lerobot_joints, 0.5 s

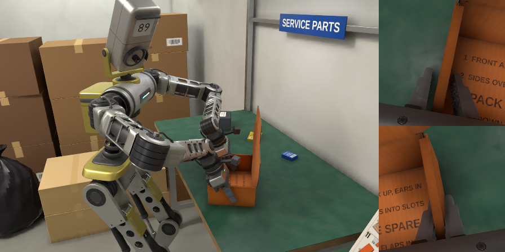R joints 86 46 -113 117 -136 63 84, 458 -166 832, 49 3 -87, 7 -100 1, 9. L joints 73 24 -98 109 -137 89 93, 440 74 828, 46 15 -88, 7 -99 -13, 27. Torso joints 391. Base. Camera 522 -1092 1469, -20 91 -37, 98 21 -4
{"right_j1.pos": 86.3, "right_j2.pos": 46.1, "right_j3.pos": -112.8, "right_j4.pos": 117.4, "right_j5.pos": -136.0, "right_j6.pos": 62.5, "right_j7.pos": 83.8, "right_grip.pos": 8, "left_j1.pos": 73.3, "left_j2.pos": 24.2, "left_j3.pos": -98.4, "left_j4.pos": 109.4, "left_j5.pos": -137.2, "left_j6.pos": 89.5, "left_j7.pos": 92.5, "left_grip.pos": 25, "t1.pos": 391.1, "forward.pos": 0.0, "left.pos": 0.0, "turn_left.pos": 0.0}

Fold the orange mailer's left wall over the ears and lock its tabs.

{"right_j1.pos": 86.4, "right_j2.pos": 46.3, "right_j3.pos": -112.9, "right_j4.pos": 117.5, "right_j5.pos": -136.7, "right_j6.pos": 62.3, "right_j7.pos": 83.5, "right_grip.pos": 0, "left_j1.pos": 72.2, "left_j2.pos": 23.5, "left_j3.pos": -100.6, "left_j4.pos": 108.4, "left_j5.pos": -141.1, "left_j6.pos": 88.8, "left_j7.pos": 93.8, "left_grip.pos": 19, "t1.pos": 389.6, "forward.pos": 0.0, "left.pos": -0.1, "turn_left.pos": 0.0}
